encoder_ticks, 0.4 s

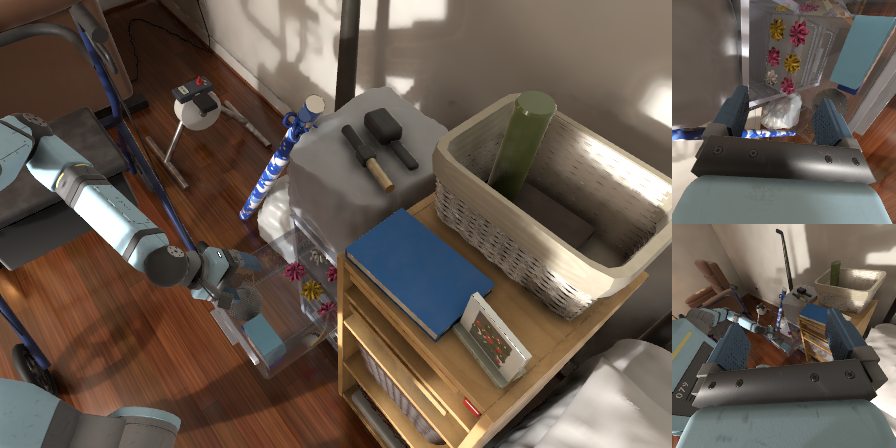R joints 78 30 -39 93 -54 60 -28, 595 -94 921, -5 100 -7, 100 4 -7, 94. L joints -38 55 0 130 -5 -62 -1, 361 490 306, 63 34 -70, -51 -50 -70, 79. Torso joints 70. Camera 626 -12 1190, -8 60 -79, 99 13 -1
2936,2393,1600,3106,1430,2729,1732,94,1610,2678,2045,3526,1995,1348,2036,79,70

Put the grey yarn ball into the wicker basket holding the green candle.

2936,2393,1600,3105,1430,2729,1731,94,1650,2740,2069,3473,2258,1281,2003,94,70
